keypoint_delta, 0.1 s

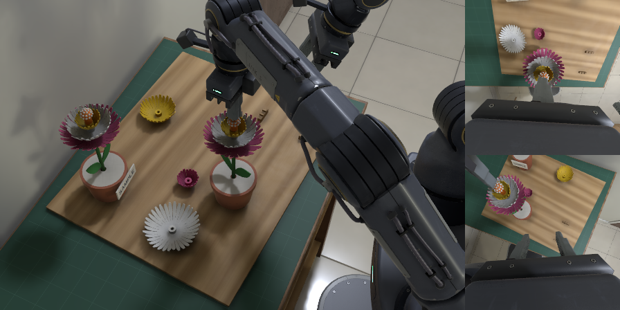R 133 795 791, -42 91 -1, -2 0 100, 54. L 4 797 687, 0 100 -1, 48 0 87, 0. Base. Camera 1087, 0 80 59, 100 0 0

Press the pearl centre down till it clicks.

R500500500 L500505500 B500500500
